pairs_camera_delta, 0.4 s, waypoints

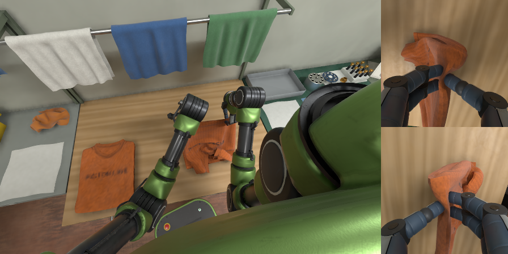R 170 -37 778, 1 51 86, 35 80 -48, 3, tips 0 -8 142, 12 11 145, -12 11 145. L -7 -3 760, 0 52 86, -24 -83 50, 1, tips 0 8 142, 12 -10 145, -12 -11 145. Base. Head -25 60. Camera 1703, 0 -50 -87

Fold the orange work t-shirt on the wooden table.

R: position x=+0 y=-29 z=-50 rotation rx=+5.2 ry=-2.8 rz=-0.7 grip=-3 thumb thumb_x=+0 thumb_y=+16 thumb_z=-8 index index_x=+0 index_y=-13 index_z=-6 middle middle_x=+0 middle_y=-14 middle_z=-6 | L: position x=+0 y=-28 z=-50 rotation rx=+5.4 ry=-2.0 rz=-1.2 grip=-1 thumb thumb_x=+0 thumb_y=-16 thumb_z=-8 index index_x=+0 index_y=+14 index_z=-6 middle middle_x=+0 middle_y=+15 middle_z=-7 | base forward=+0 left=+1 turn_left=+0.0 | head pan=+0.2 tilt=+0.0
